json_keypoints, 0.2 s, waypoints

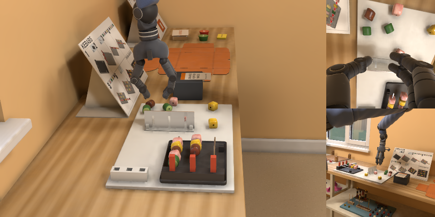R 766 -19 118, -7 -2 -100, -92 -38 8, 40, tips 0 -32 177, 15 31 179, -15 30 178. Base. Camera 147 1182 651, 41 -82 -40, -90 -43 -4
{"arm": {"points": [775.1, -16.8, 237.7, 793.8, -7.8, 115.8, 738.5, -30.4, 120.4], "thumb": [0.0, -31.7, 176.7], "index": [15.2, 30.8, 178.7], "middle": [-15.2, 30.5, 178.4]}, "base": [0.0, 0.0, 0.000]}

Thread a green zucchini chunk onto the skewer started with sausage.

{"arm": {"points": [814.6, -42.5, 232.3, 832.2, -34.2, 110.2, 777.7, -58.2, 115.3], "thumb": [0.0, -31.2, 176.6], "index": [15.2, 30.9, 178.6], "middle": [-15.2, 30.0, 178.3]}}
